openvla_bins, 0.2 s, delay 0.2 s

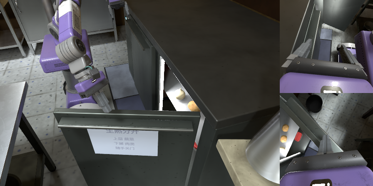R -114 54 686, 45 84 28, -63 53 -57, 0. L -128 -510 1309, 27 95 -15, -96 25 -11, 94. Camera 1321, -4 -75 -65

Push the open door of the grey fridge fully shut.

123 160 132 128 129 128 0 128 128 128 128 128 128 255
